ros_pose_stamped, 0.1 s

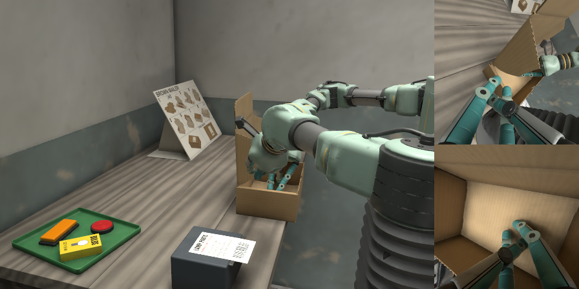R 483 -71 851, 24 44 -86, -28 -82 -50, 31, tips 0 34 130, 15 13 155, -14 8 156. L 503 120 983, 32 -72 -62, -4 -66 75, 30, tips 0 -34 129, 13 -13 155, -15 -8 156. Base. Camera 381 945 1286, 26 -92 -29, -96 -27 0
right_pose: {position: {x: 0.4825, y: -0.0710, z: 0.8509}, orientation: {x: -0.950, y: 0.171, z: -0.084, w: 0.246}}
right_gripper: {position: 0.0306}
right_thumb: {thumb_x: 0.0000, thumb_y: 0.0340, thumb_z: 0.1298}
right_index: {index_x: 0.0146, index_y: 0.0135, index_z: 0.1549}
right_middle: {middle_x: -0.0139, middle_y: 0.0081, middle_z: 0.1557}
left_pose: {position: {x: 0.5033, y: 0.1195, z: 0.9828}, orientation: {x: 0.898, y: 0.049, z: 0.153, w: 0.410}}
left_gripper: {position: 0.0303}
left_thumb: {thumb_x: 0.0000, thumb_y: -0.0338, thumb_z: 0.1295}
left_index: {index_x: 0.0131, index_y: -0.0126, index_z: 0.1552}
left_middle: {middle_x: -0.0153, middle_y: -0.0083, middle_z: 0.1559}
base: {forward: 0.0000, left: 0.0000, turn_left: 0.000}

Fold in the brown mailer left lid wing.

right_pose: {position: {x: 0.4830, y: -0.0738, z: 0.8772}, orientation: {x: -0.951, y: 0.171, z: -0.080, w: 0.246}}
right_gripper: {position: 0.0481}
right_thumb: {thumb_x: 0.0000, thumb_y: 0.0334, thumb_z: 0.1302}
right_index: {index_x: 0.0225, index_y: 0.0196, index_z: 0.1567}
right_middle: {middle_x: -0.0277, middle_y: 0.0229, middle_z: 0.1575}
left_pose: {position: {x: 0.5042, y: 0.1198, z: 0.9824}, orientation: {x: 0.898, y: 0.049, z: 0.153, w: 0.410}}
left_gripper: {position: 0.0302}
left_thumb: {thumb_x: 0.0000, thumb_y: -0.0338, thumb_z: 0.1294}
left_index: {index_x: 0.0132, index_y: -0.0129, index_z: 0.1551}
left_middle: {middle_x: -0.0157, middle_y: -0.0078, middle_z: 0.1558}
